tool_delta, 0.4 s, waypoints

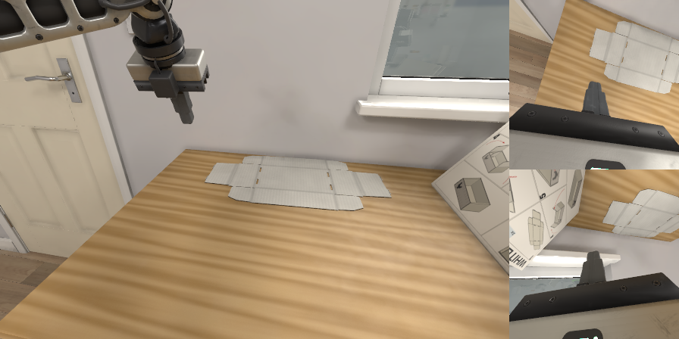R 457 83 423, -13 77 62, -95 8 -30, 0. L -130 134 456, 5 90 44, 100 -1 -9, 0. Base. Camera 1143, 0 48 88, 100 0 0

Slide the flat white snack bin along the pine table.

R446533626513501448500 L507522574498494501500 B500500500
